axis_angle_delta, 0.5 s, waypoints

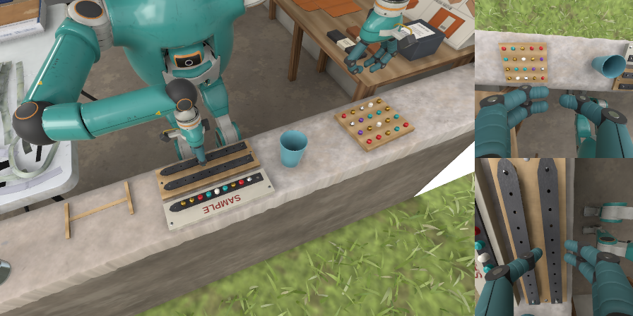R 424 -73 45, -1 1 -100, -100 0 1, 33, tips 0 -26 145, 12 24 146, -12 23 147. L 485 368 244, 0 0 -100, 2 -100 0, 14, tips 0 16 130, 12 -15 131, -12 -15 131. Base. Camera 901 -101 679, -55 16 -82, 36 93 -5

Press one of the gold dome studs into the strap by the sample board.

right position: -0.7 -4.8 6.5; rotation: -0.85 0.53 0.03 0.1; gripper: 3.3; thumb: 0.0 0.0 0.0; index: 0.0 -0.1 0.0; middle: 0.0 0.1 0.0
left position: -1.2 2.0 -4.2; rotation: 0.00 0.00 1.00 15.2; gripper: 1.3; thumb: 0.0 0.0 0.0; index: 0.0 -0.1 0.0; middle: 0.0 -0.1 0.0
